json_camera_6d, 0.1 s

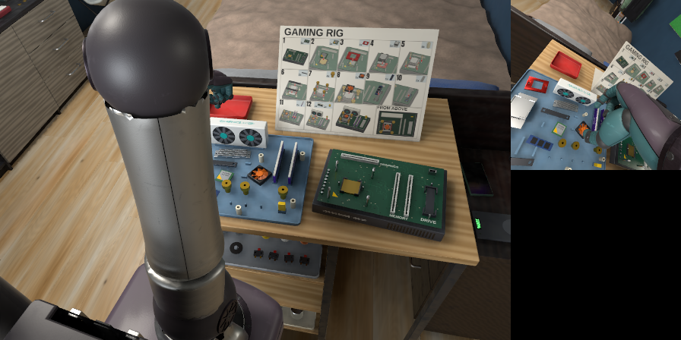R -101 -135 861, 8 67 73, 41 -69 59, 29, tips 15 17 124, 15 77 125, 6 43 74, -10 40 66, -22 39 60. Base. Camera 774, -8 -68 -73
{"arm": {"position": [-0.101, -0.135, 0.861], "rotation": [-0.909, -0.250, 0.334, 0.409, -0.695, 0.592], "gripper": 0.029, "thumb": [0.015, 0.017, 0.124], "index": [0.015, 0.077, 0.125], "middle": [0.006, 0.043, 0.074], "ring": [-0.010, 0.040, 0.066], "little": [-0.022, 0.039, 0.060]}, "base": [0.000, 0.000, 0.000]}

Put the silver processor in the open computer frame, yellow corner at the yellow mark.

{"arm": {"position": [-0.099, -0.114, 0.884], "rotation": [-0.910, -0.249, 0.332, 0.407, -0.696, 0.591], "gripper": 0.029, "thumb": [0.015, 0.016, 0.125], "index": [0.015, 0.077, 0.125], "middle": [0.006, 0.043, 0.075], "ring": [-0.010, 0.040, 0.067], "little": [-0.021, 0.039, 0.059]}, "base": [0.000, 0.000, 0.000]}
